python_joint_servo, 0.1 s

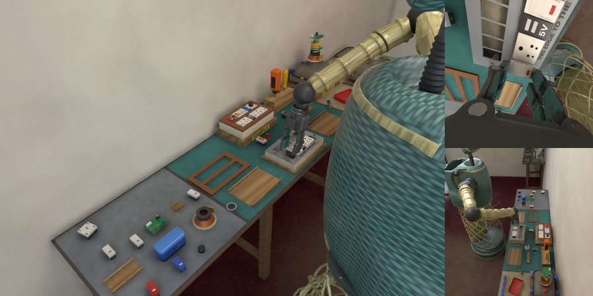R joints 106 51 49 124 -86 -47 -40, 564 -165 95, -7 28 -96, -97 -24 0, 45. Torso joints 718. Camera -212 623 933, 68 -40 -61, -55 -84 -6
arm.servo_j([1.843, 0.899, 0.854, 2.162, -1.499, -0.827, -0.697])
arm.gripper.move(0.045)
torso.move(0.718)

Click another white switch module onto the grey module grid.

arm.servo_j([1.859, 0.867, 0.843, 2.175, -1.555, -0.854, -0.623])
arm.gripper.move(0.035)
